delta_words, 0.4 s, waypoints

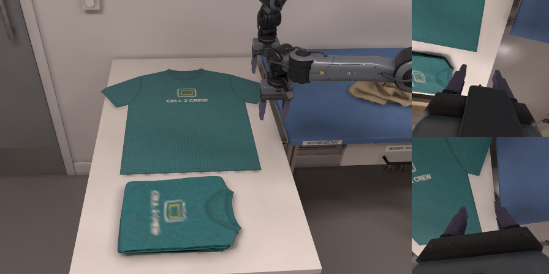R 237 835 1405, 0 100 0, 100 0 7, 62. L 233 813 1085, 0 100 0, 100 0 7, 62. Base. Camera 1845, 1 64 77, 100 -2 0

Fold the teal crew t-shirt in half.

R left 13 down 19 near 1 tipaway 0 L right 0
